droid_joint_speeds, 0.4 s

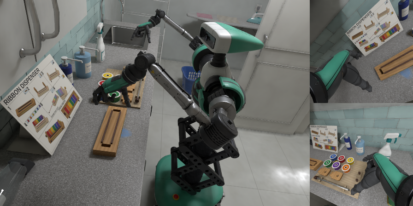R joints 10 81 26 96 113 -76 21, 466 -391 1156, 1 64 -77, 100 0 1, 72, tips 15 -12 123, 15 105 124, 6 44 75, -10 40 66, -21 39 60. L joints 139 75 -101 100 90 -84 25, 496 369 1196, 0 0 -100, -100 0 0, 96, tips 15 12 123, 24 -105 124, 6 -106 125, -10 -40 67, -21 -39 60. Torso joints 250. Base. Camera 366 1059 1725, -3 -81 -59, -99 -5 13

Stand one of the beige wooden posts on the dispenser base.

[-0.92, 0.94, -0.14, -0.55, 1.22, 0.73, -0.82, 0.51, 0.000, 0.039, 0.004, 0.000, -0.044, 0.002, 0.000, 0.000, 0.000, 0.000, 0.000, 0.000, 0.000, 0.000, 0.000, -0.09, -0.16, 0.01, 0.31, -0.13, 0.04, 0.49, 0.24, 0.000, -0.035, 0.003, 0.000, 0.033, 0.002, 0.000, 0.037, 0.000, 0.000, 0.000, 0.000, 0.000, 0.000, 0.000, -0.001, 0.000, 0.000, 0.000]
